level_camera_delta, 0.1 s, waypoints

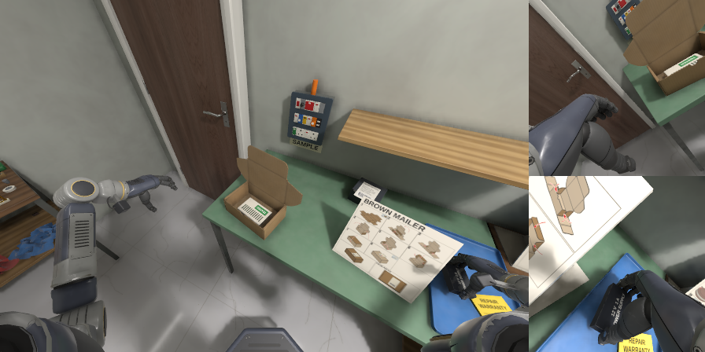R 604 610 184, 0 100 0, 34 0 94, 81, tips 15 -1 126, 21 95 126, 4 96 125, -13 95 122, -28 93 108. L -372 504 422, 12 97 21, -48 24 -84, 85, tips 15 3 124, 21 -96 126, 4 -96 126, -12 -98 122, -27 -95 107. Base. Head 0 43. Camera 668, 0 68 73, 100 0 0

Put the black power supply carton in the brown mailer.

R500498500500501500486t499517501i500490501m500496500r501497500l500501500 L500500500500500500500t500500500i500500500m500500500r500500500l499497499 B500500500 E498499
